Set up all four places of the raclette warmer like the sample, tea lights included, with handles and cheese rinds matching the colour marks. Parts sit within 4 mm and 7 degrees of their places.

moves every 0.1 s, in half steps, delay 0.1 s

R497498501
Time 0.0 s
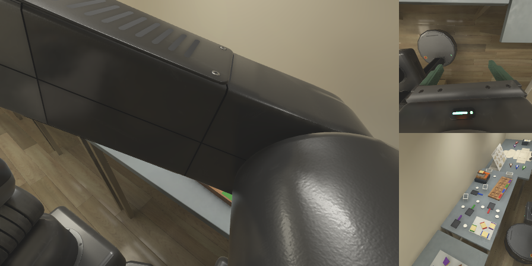C539 R511581255500600500586500449110e437476285

B505499498
B517497493
B532495486
R504502508 B545493481
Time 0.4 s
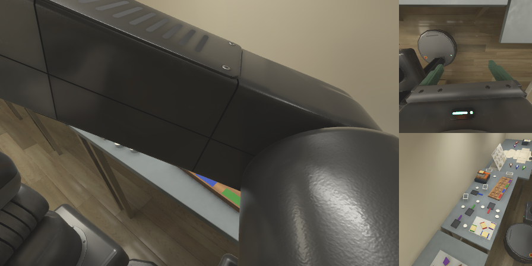C539 R515581258500600500585500447110e442476290

B551492478
B550492478
B544493481
B532494486
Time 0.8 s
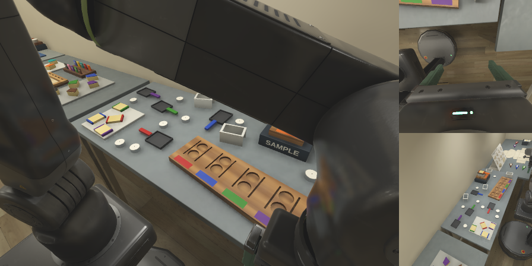C539 R529581268500600500581500441110e457476304

B516497492
hold
hold
hold
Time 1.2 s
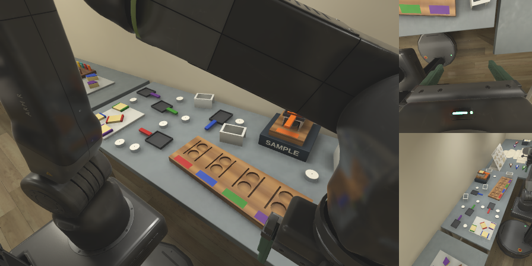C539 R530581268500600500580500440110e460476306

hold
hold
hold
hold
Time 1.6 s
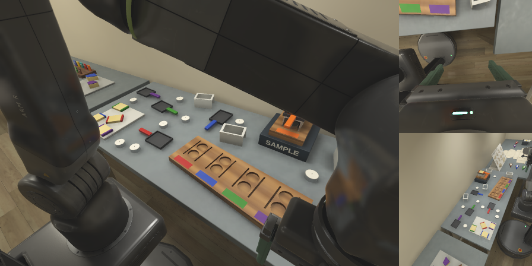C539 R531581269500600500580500440110e460476306

R501498504500500500460
R503498510500500500460
R510500520500500500460
R520500534500502500500
R527500550500502500467
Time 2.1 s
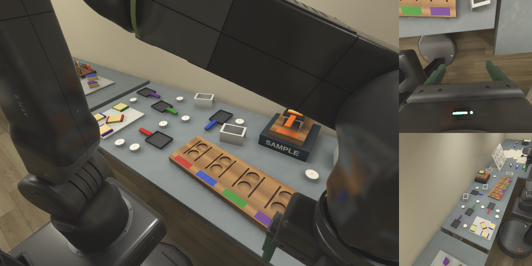C539 R533581272500600500580500440077e461476307

R534498560500502500500
R537498565
R539498566501502498500
R539500566501504498500
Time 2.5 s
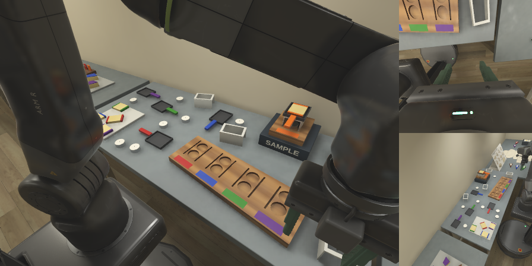C539 R541581285500600500579500439054e465477311

R539500566
R537498565500502500500
R537498565500502500500
R537500565
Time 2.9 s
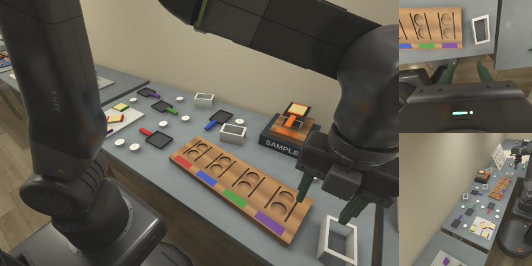C539 R549581298500600500578500437054e469479315

R539500564501502498500
R539498564501504498500
R537498565
R537502565502502501500
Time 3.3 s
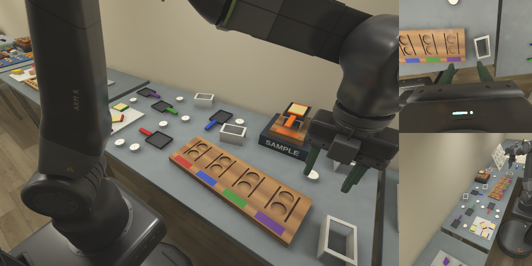C539 R559581314500600499576500435054e476482321

R537506564502502501500
R537526564500504500500
R537546565
R539562566501502498500
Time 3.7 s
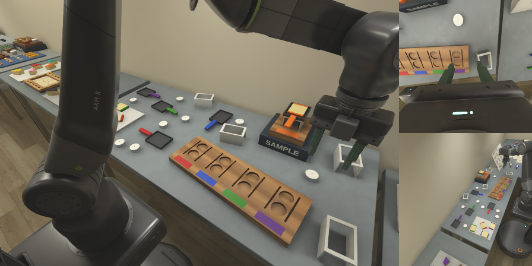C539 R568585328499600499575500434054e485488328

R537572564501502498500
R534576560
R532576555501502498500
R525574544
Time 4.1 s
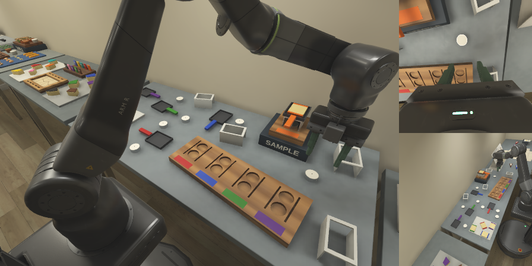C539 R576602342500600499574500433054e497498336

R518568534
R512554521502502501500
R504540512
R500522506
